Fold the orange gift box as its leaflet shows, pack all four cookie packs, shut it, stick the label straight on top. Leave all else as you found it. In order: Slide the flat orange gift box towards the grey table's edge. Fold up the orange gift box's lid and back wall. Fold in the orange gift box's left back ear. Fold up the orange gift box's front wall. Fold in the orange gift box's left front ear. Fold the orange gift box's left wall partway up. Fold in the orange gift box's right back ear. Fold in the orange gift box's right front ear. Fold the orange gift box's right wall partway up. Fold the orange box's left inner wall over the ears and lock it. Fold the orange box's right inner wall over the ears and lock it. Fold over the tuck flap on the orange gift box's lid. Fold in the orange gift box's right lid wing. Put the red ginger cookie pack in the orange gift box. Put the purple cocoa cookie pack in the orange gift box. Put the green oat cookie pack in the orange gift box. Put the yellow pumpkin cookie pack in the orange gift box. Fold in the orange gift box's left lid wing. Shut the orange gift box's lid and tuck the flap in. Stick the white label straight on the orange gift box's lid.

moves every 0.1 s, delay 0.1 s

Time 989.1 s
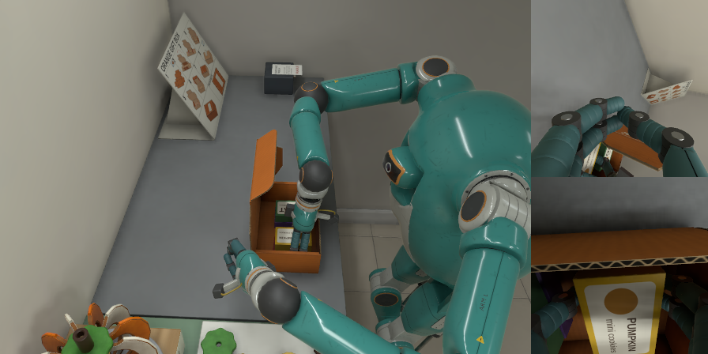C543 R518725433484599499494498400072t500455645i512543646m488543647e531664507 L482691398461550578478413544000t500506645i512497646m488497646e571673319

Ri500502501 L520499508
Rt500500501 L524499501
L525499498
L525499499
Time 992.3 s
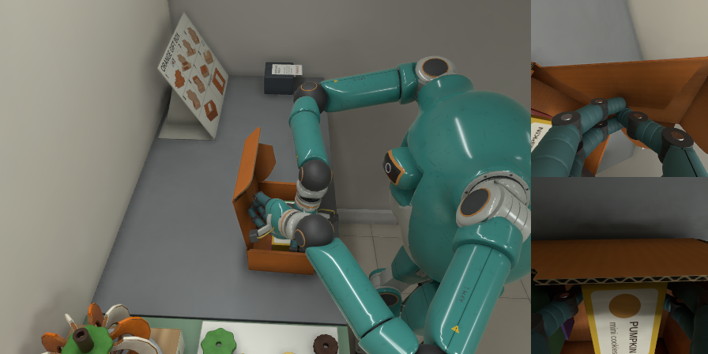C543 R518724433484599499494498400073t500455646i512546647m488545646e531664508 L493689427451550572472413541000t500504644i512498645m488498646e562672324

hold
Rt500498499i500501500m500501500 L518500483497506498500t500496498i500502499m500503499
L533498464494513497500t500501501i500498501m500499501e535467474
Rt500498500 L526498454491518496500e532474479
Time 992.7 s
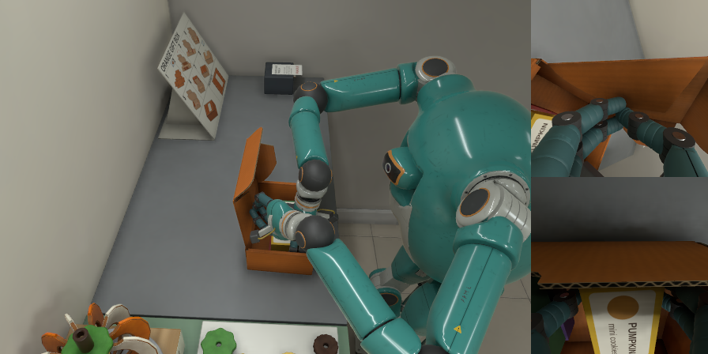C543 R518724433484599499494498400073t500455646i512545647m488545646e531664507 L496689425455552573473414544000t500505643i512498645m488498645e565669321

L513500453490521496500t500501500m500499500e518488490
R500498500 L496501458492522497500
R501492500 L482504464496523498500
R502481500 L470508478502522499500
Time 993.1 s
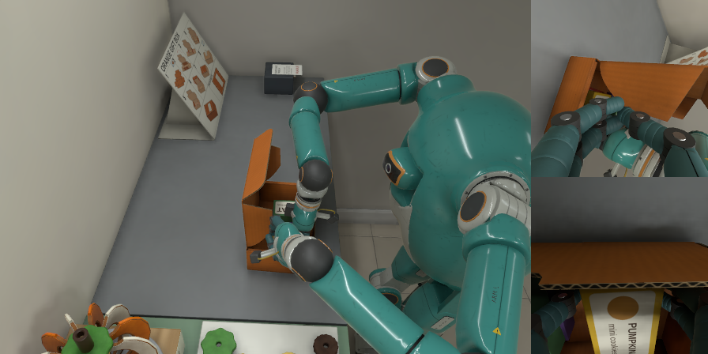C543 R518724433484599499494498400075t500453646i512545647m488545646e531664507 L503689405478563575483422561000t500506644i512497646m488497646e573663316

R501468500 L461511491506520500500t500499500i500501500m500501500
R500460499500501500500 L457512499507518501500
R505455498498506497500 L461516509507515500500
R510451496495512493500 L468522518505513500500
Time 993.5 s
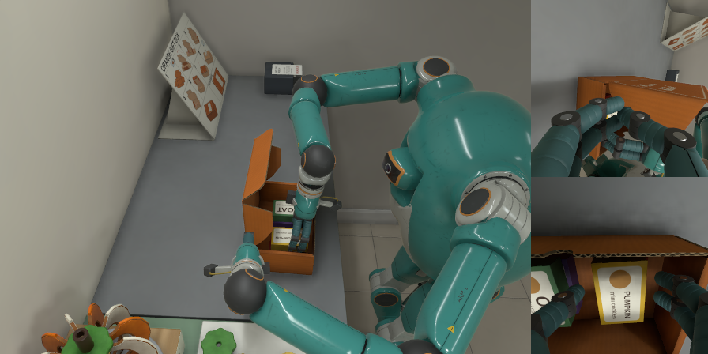C543 R519711432484599499493498400075t500453646i512546647m488545646e530658507 L489692400503557582501418557000t500506644i512497646m488497646e556674329

R515451495492519490500 L483527529503507501500
R517453494489524487500e500485505 L496530537501502501500
R517454495488526486500 L503531540t500498500m500501500
R514454497488527486500 L505528540i500501500
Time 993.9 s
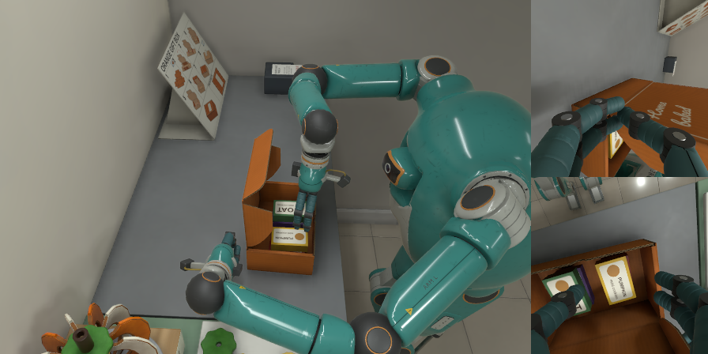C543 R525690430496599490467489406075t500453646i512546647m488545646e530650508 L481703411514552584509415552000t500506644i512497646m488497646e545680343

R510455499489526486500 L507525538
R505455501489526486500 L509520537i500502499m500502499
R497456504488526486500 L510516531i500502499
R488458506488526486500 L511513524
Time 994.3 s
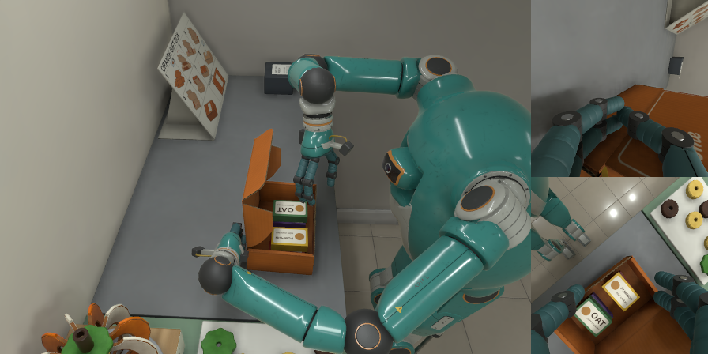C543 R529670429508596471431485430075t500453646i512546647m488545646e530645513 L484713428513553584509415552000t500506645i512497646m488497646e544687349

R480460507488526486500 L511509515
R474464507489526486500 L511505507
R463477509489525487500 L508503503
R453492511489523488500
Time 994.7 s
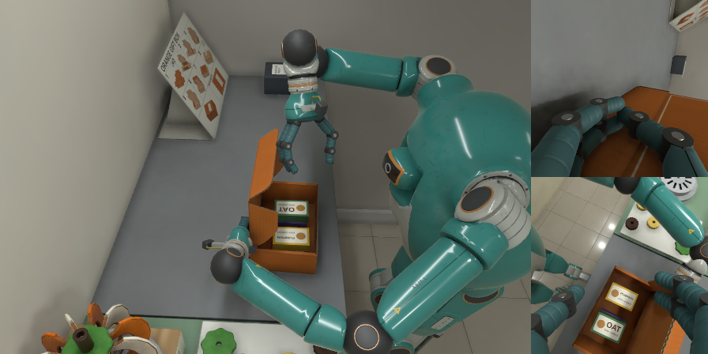C543 R522652431511586451407492465075t500453646i512546647m488545646e531642520 L488717435513553584509415552000t500506645i512497646m488497646e545690350

R446503513490522488500
R446508512491521490500
R454514510493516493500
R465521507495510496500
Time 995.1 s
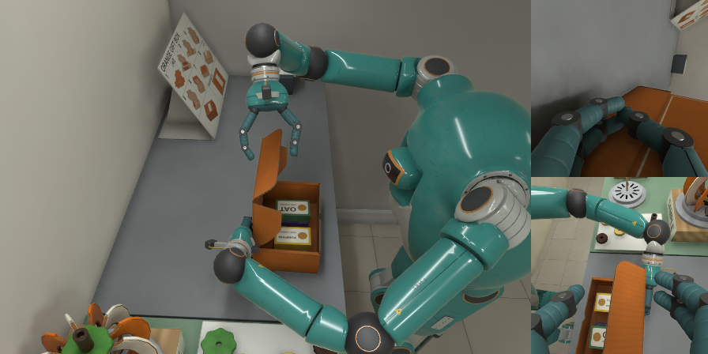C543 R500651436506576436400506498075t500453646i512546647m488545646e531647525 L489718436513553584509415552000t500506645i512497646m488497646e546691349

R473526503498505498500
R479528501
R488519500
hold
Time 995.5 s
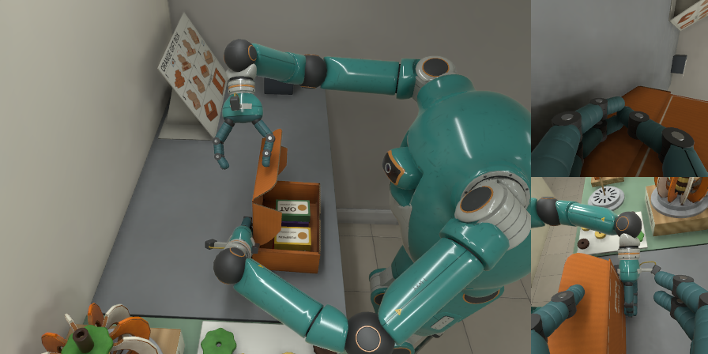C543 R487661438504573432401511507075t500453646i512546647m488545646e531653524 L489718436513553584509415552000t500506645i512497646m488497646e546691349

R500500500
hold
R501501500
R508507502502501497500e501501507
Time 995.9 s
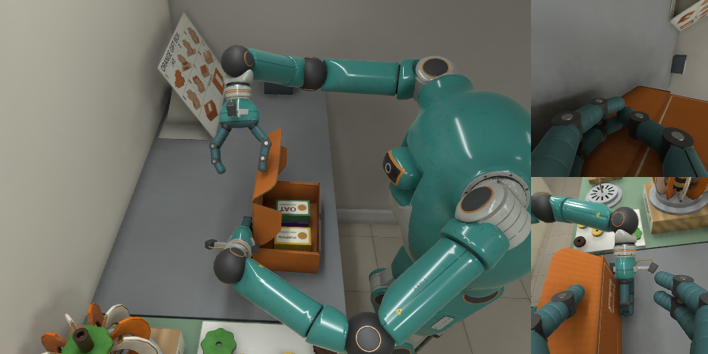C543 R486663438503573432401511507075t500453646i512546647m488545646e531654524 L489718436513553584509415552000t500506645i512497646m488497646e546691349

R517515504504502493500e502504510
R524518502506501490500
R527516499507499488500
R527518497508498487500
